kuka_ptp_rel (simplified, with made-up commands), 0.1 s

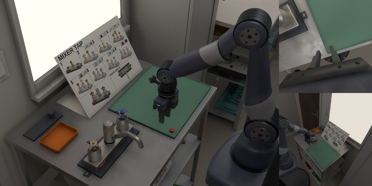R joints -17 22 106 0 51 12, 401 102 942, 0 0 -100, 8 -100 0, 34. Torso joints 496. Base. Camera -145 928 1917, 48 -59 -65, -77 -64 1

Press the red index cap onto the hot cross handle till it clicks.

PTP_REL {A1 0.94, A2 0.46, A3 2.35, A4 0.29, A5 -3.14, A6 -2.32}
